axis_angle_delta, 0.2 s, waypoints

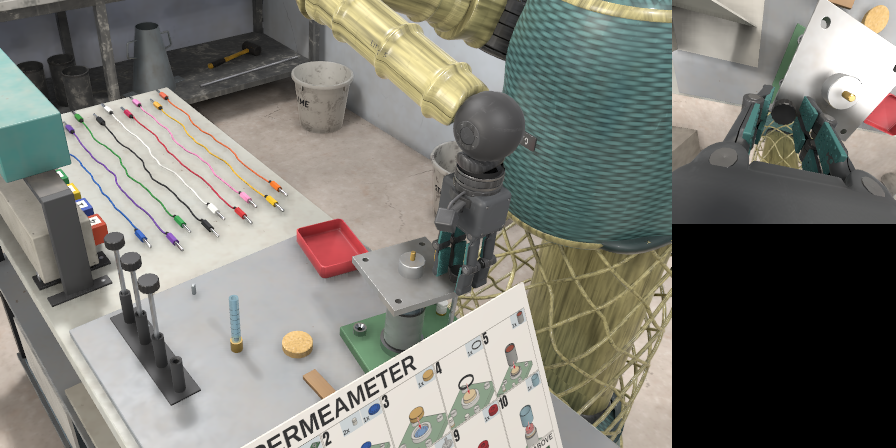R 500 211 213, 1 0 -100, 7 -100 0, 37. Base. Camera 1047 772 840, -41 -69 -59, -87 49 4

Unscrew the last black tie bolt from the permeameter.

position: 0.0 0.0 0.0; rotation: 0.01 -0.01 -1.00 48.6
base: 0.1 0.0 0.0
